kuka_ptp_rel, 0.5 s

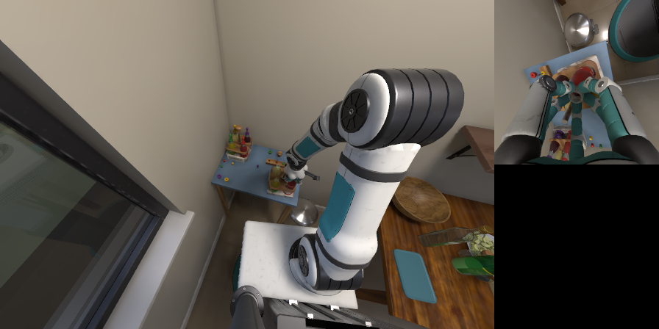R joints -7 20 137 -42 19 -50, 456 -6 198, 18 -19 -96, -9 97 -21, 20, tips 0 -18 145, 16 -5 145, 11 14 145, -10 14 145, -17 -5 145. Torso joints 862. Base. Camera 12 195 945, 55 6 -83, 10 -99 0

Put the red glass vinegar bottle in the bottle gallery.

PTP_REL {A1 1.22, A2 3.56, A3 -1.72, A4 3.81, A5 -1.59, A6 -4.44}
GRIP(4.7)
